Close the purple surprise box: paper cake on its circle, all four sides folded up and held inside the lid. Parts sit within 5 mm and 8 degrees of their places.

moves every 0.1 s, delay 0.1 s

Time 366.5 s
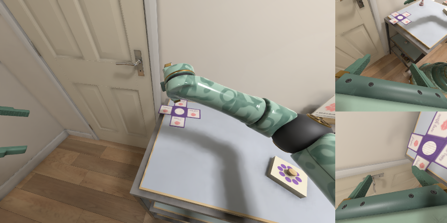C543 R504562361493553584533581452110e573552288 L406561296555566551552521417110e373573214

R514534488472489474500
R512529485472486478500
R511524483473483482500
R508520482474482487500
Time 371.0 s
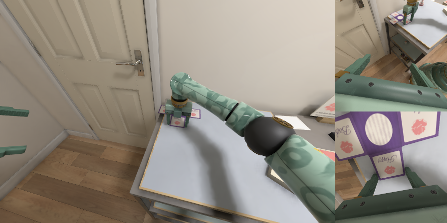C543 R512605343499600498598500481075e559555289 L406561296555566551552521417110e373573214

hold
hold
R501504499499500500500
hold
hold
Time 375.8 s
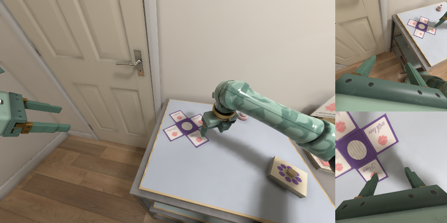C543 R550598327504599515598493520074e603559273 L425562309541575552572508431082e375580249

R531496516510515500500 L535510523492485499500e499471538
R528496514509512500500 L532511519493487499500e498467531
R525495513508511499500 L530511517494488499500e503470531
R526496514508512499500 L529511518493488499500e514484539
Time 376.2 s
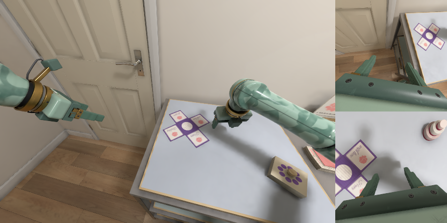C543 R564596335509595529600492496070e610560268 L441567320529582549586500449082e374563269

R527496515508513499500 L530511519493488499500e524494543
R530496515509514500500 L534512520492487499500e530495545
R532494515510514500500 L537513522492485499500e534490545
R534494516510515499500 L539514523491484499500e537487542
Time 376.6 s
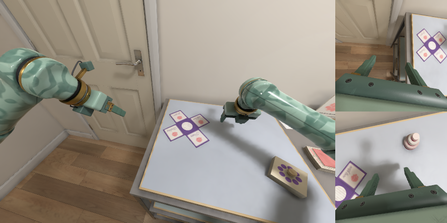C543 R577595341516591538597493475070e613560265 L455573329520587544594495467082e386560288

R535494517510516499500 L540515524491484499500e538485538
R532494516510515499500 L539515524491485499500e540484534
R529495514509513499500 L539515523490485499500e541485530
R522496511507510499500 L540514523490484499500e543484526
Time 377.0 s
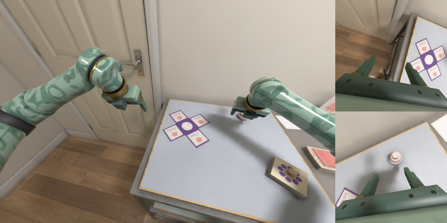C543 R591592348527585546588497453070e614561263 L471579339510593535599492491082e402553303

R513497506505506500500 L540514522491484499500e545483523
R506498502 L540515522491484499500e546484519
L540516523491485499500e548485516
L540517523491485499500e551487513
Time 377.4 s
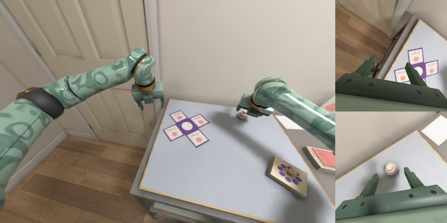C543 R596592351530582548585500447070e615561262 L488586349503597523599493516082e422546312

R499500499 L539518522491484499500
L538518521491484499500
L538519520491485499500
L531517516493488499500
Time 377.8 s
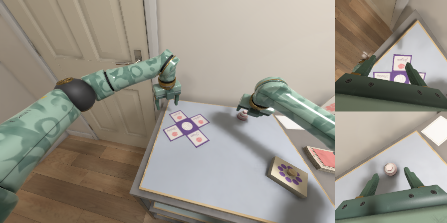C543 R596591351530582548585500447070e615561262 L503593359499600510592497539082e447545314

L521513510495492499500
L511508505498495499500
L505503502
hold
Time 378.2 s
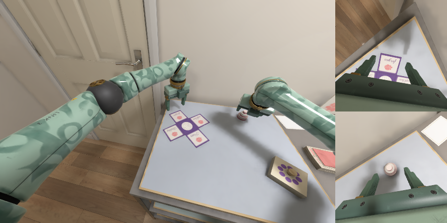C543 R596591351530582548585500447070e615561262 L511597363499600503587500548082e458545312

L501500499500500500500
hold
R500499500500500500497
R503502507
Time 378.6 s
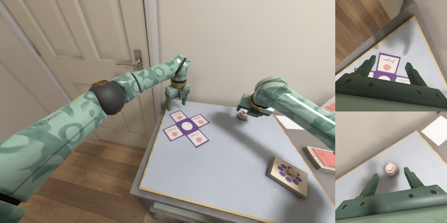C543 R596591351530582548585500447070e615561262 L512597363499600503587500549082e459545312

R508505517
R508513518500500499497
R504522510501500499500
R501525503501500500497
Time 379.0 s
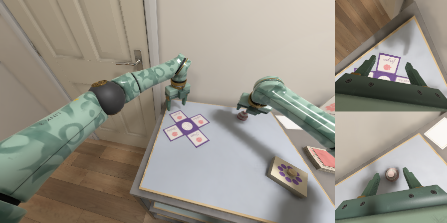C543 R598594356530582548585500447064e612562265 L512597363499600503587499549082e459545312

R500519500
R500511499501499500497
hold
R500500499500500500500
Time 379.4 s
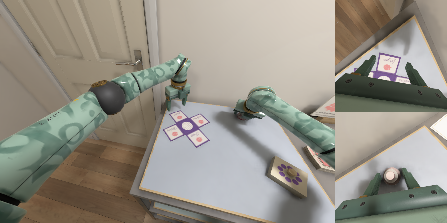C543 R599603357530582549585500447058e611565264 L512597363499600503587499549082e459545312

R500499500500500500497
hold
R500499499500500500497
hold
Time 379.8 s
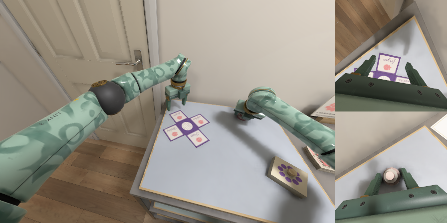C543 R599603357530582549585500447052e611565264 L512597363499600503587499549082e459545312

R499499499500500500497
hold
R500500500500500500497
hold
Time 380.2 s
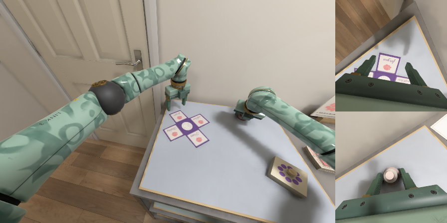C543 R599603357530582549585500447049e611565264 L512597363499600503587499549082e459545312

R500499499500500500497
R499499499
R500499499500500499497
R500499500
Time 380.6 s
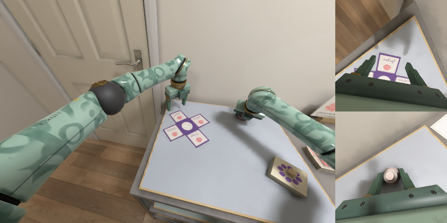C543 R599603357530582549585500447045e611565264 L512597363499600503587499549082e459545312

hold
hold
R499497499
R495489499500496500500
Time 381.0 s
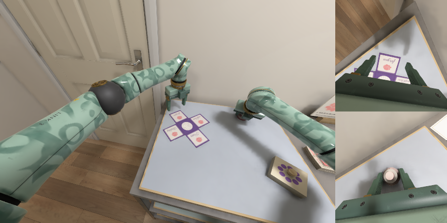C543 R599603357531582549585499447045e611565264 L512597363499600503587499549082e459545312

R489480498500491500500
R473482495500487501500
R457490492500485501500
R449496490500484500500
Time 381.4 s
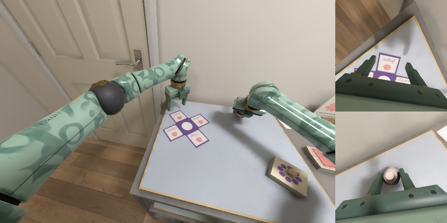C543 R588597356521582553593500463045e612564264 L512597363499600503587499549082e459545312

R447498490500484500500
R447498490500484501500
R447498490500484501500
R446498489500484500500
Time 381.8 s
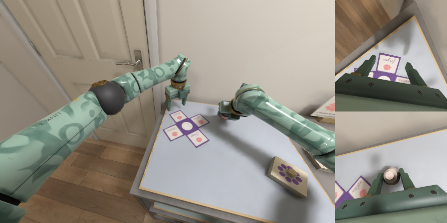C543 R568596352510582557599500483045e609565266 L512597363499600503587499549082e459545312

R446498489500484500500
R447498490500484501500
R447498489500484501500
R448498489500484500500
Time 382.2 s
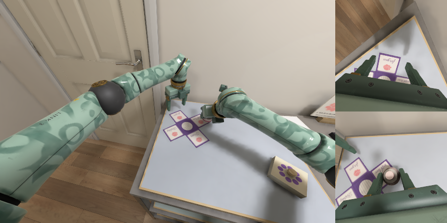C543 R542596347495582557600500510045e601567272 L512597363499600503587499549082e459545312

R451498489500485500500
R461498492500489500500
R474498494500492501500
R485499496500495501500
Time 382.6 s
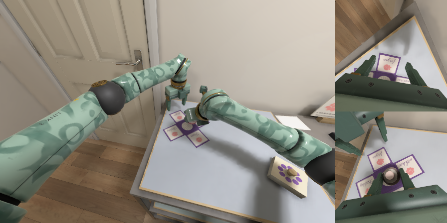C543 R526595344486582556597499526045e595567275 L512597363499600503587499549082e459545312

R491500497500497500500
hold
hold
hold
